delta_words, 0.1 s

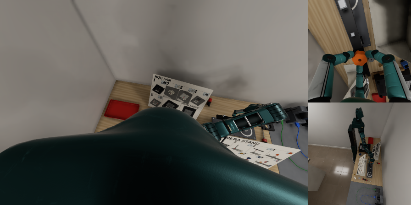R 538 628 172, 0 100 0, -84 0 -54, 35, tips 0 -26 152, 22 13 153, -23 13 152. Base. Camera 1691, 0 91 41, 100 0 0

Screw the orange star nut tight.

R down 1 ccw 15 tipleft 1 open 2t500498500i501501500m499501500 B500500500
